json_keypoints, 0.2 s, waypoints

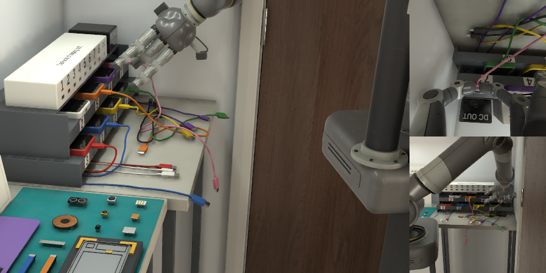R 578 505 961, 22 70 -68, -96 28 -2, 4, tips 0 -15 158, 30 119 162, 0 12 160, -30 119 162. Base. Camera -945 607 1415, 91 -17 -39, -16 -99 4
{"arm": {"points": [551.9, 420.5, 1042.2, 589.8, 501.2, 960.9, 566.5, 508.1, 960.5], "thumb": [0.0, -15.5, 158.5], "index": [30.3, 119.3, 161.6], "middle": [0.0, 12.1, 160.1], "ring": [-30.3, 119.0, 161.8]}, "base": [0.0, 0.0, 0.000]}

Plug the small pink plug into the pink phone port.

{"arm": {"points": [554.2, 430.2, 1041.9, 589.8, 511.5, 960.5, 570.6, 517.1, 960.2], "thumb": [0.0, 0.8, 148.5], "index": [30.3, 111.3, 167.6], "middle": [0.0, -11.3, 145.1], "ring": [-30.3, 110.8, 167.9]}}
